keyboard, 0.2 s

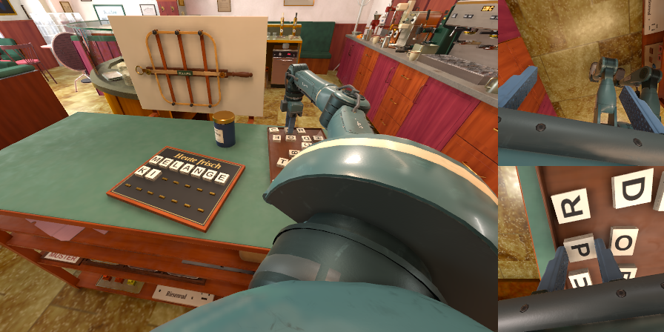R 168 382 703, 0 100 0, 9 0 -100, 36. L -430 222 -211, 0 100 0, 57 0 82, 110. Base. Head -55 40. Camera 412, 0 64 77, 100 0 0

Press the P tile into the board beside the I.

R> a4 r14 s5 q2 x10
